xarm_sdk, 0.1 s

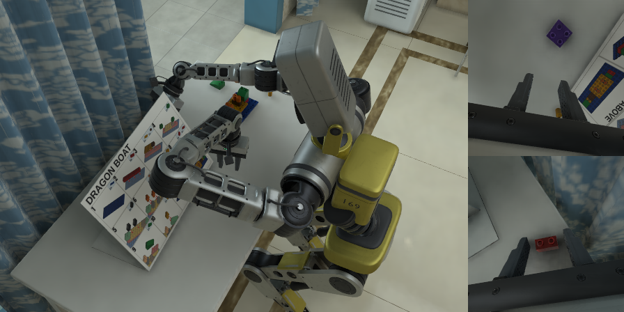R 662 -33 21, 23 71 -67, 95 -30 0, 53. L 319 40 81, 0 0 -100, 96 29 0, 40. Base. Camera -128 811 1274, 30 -54 -79, -88 -48 0
right.set_servo_cartesian([662.1, -33.4, 20.9, 179.7, -47.8, 72.5])
right.set_gripper_position(409)
left.set_servo_cartesian([319.1, 39.7, 81.3, 179.9, 0.0, 106.6])
left.set_gripper_position(308)
base.move(0.0, 0.0, 0.0)

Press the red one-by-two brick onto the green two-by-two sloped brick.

right.set_servo_cartesian([662.0, -33.3, 18.1, 179.7, -47.8, 72.5])
base.move(-0.1, 0.0, 0.0)
